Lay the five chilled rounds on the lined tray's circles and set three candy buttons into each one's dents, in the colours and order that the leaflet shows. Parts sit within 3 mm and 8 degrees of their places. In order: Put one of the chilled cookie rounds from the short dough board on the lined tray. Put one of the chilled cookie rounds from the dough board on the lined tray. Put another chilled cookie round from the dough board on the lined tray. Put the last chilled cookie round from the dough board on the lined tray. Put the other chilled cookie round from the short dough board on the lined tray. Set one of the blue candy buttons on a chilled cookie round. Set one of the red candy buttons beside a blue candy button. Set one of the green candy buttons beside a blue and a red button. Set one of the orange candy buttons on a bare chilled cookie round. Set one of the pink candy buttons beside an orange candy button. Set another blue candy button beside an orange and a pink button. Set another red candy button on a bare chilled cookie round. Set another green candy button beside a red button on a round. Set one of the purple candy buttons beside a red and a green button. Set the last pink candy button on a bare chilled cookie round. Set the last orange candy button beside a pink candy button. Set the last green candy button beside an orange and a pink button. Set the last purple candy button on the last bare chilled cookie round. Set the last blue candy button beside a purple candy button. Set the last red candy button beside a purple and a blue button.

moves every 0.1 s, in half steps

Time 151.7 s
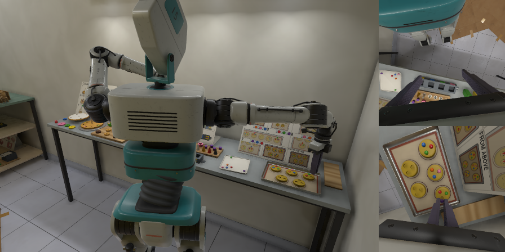C522 R656663494500600500582500558011e609569442 L468616520500600500401500510128e395529527

hold
R501514502
R499526503
R498528501
R500522500
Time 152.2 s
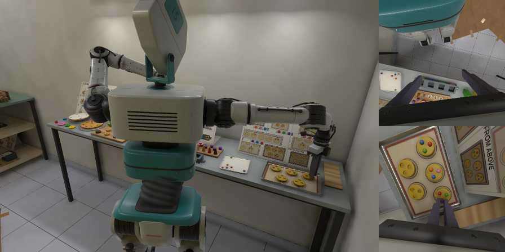C522 R655667494500600500582500558011e609570443 L468616520500600500401500510128e395529527

R500516500
R500510500500500500507
R500506500
R500502500
hold
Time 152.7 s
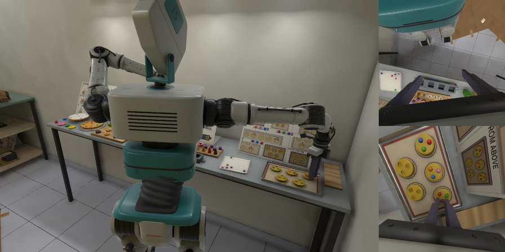C522 R655669494500600500582500558018e609571444 L468616520500600500401500510128e395529527

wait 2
R500492500
R498482501500498500497
R486472503500494500500
R470466507500490500500
R447468513500484500500
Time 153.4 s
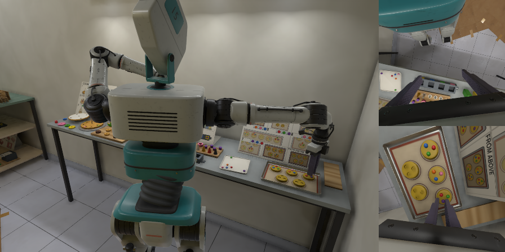C522 R652664495500600500579500561018e608568441 L468616520500600500401500510128e395529527

R427476517500482500500e496486467
R413484520501482502500
R404490523501482502500
R401496522499482503500
R401498522499482503500
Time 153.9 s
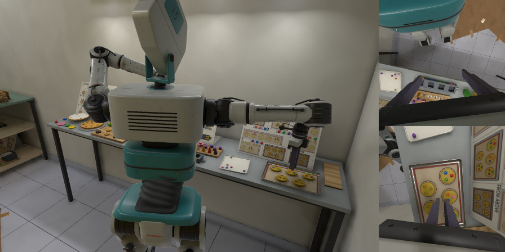C522 R629660501500600500567500574015e607565434 L468616520500600500401500510128e395529527

R401500522500480500500
R400500523500480500500
R400500524501482502500
R402500524501482502500
R402500524501482502500
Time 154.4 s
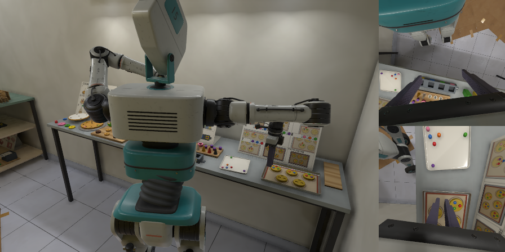C522 R604660506501600500555499584015e608566437 L468616520500600500401500510128e395529527

R400500524499482503500
R400500523498482501500
R401500522500482500500
R402500524501480502500
R400500524501480502500
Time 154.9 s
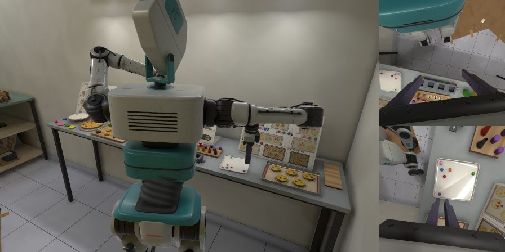C522 R577660513501600500539499592015e609573450 L468616520500600500401500510128e395529527

R400504523500482500500
R404510523500482500500e489540579
R413518520501482502500e482534577
R427522517501482502500
R451524512500486500500
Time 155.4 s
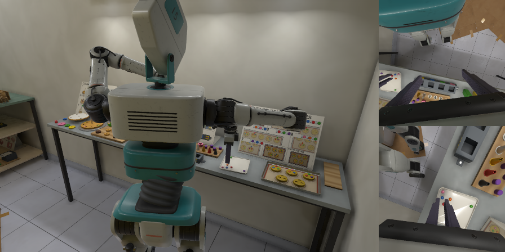C522 R550663519500600500520500598015e605584470 L468616520500600500401500510128e395529527

R474522505500492500500
R490512502
R496504501
hold
hold
hold
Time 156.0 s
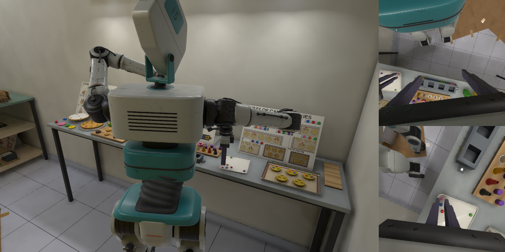C522 R546666520500600500517500599015e604587473 L468616520500600500401500510128e395529527

R500510500
R500522500
R500524500
R500518500
R499510503
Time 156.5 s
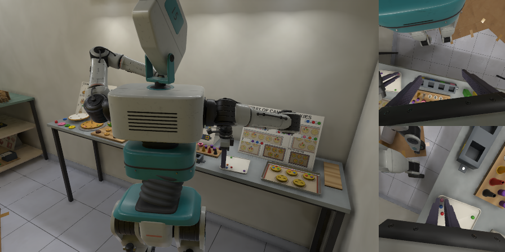C522 R546670520500600500517500599015e603588474 L468616520500600500401500510128e395529527

R498506501
R500504500
hold
hold
R500500500500500500494
hold
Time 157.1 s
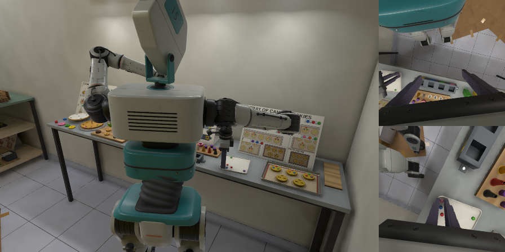C522 R546672520500600500517500599015e603589474 L468616520500600500401500510128e395529527

hold
hold
hold
hold
R500490500
R502480499
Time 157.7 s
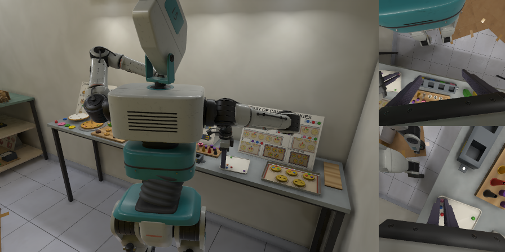C522 R546671520500600500517500599011e603588474 L468616520500600500401500510128e395529527

R515468494
R534458487
R556460477
R574470470
R591480464
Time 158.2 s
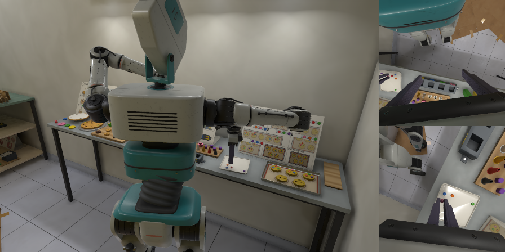C522 R558661515500600501517499599011e608580461 L468616520500600500401500510128e395529527

R599488461
R602496460
R602500460
R602500460
R602500460
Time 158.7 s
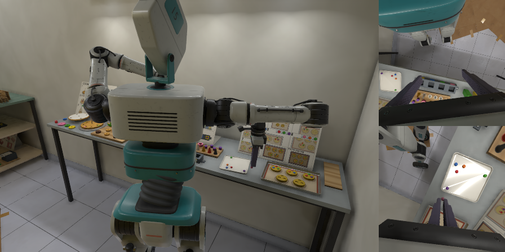C522 R585660505500600501517499599009e608566438 L468616520500600500401500510128e395529527

R604502459e486474445
R580504468
R536502487
hold
hold
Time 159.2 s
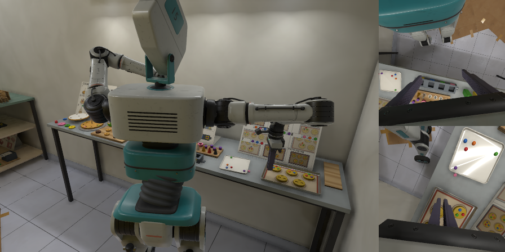C522 R601660498500600501517499599009e606562430 L468616520500600500401500510128e395529527

R500500500500500500500
hold
B501500495
B502500486
B504500475
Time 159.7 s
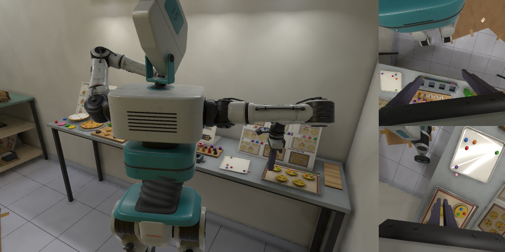C522 R602660497500600501518499598009e606562428 L468616520500600500401500511128e397529528

B505500465
R501500497 B506500456
L502500499 B508499448
B509499441
B510500434
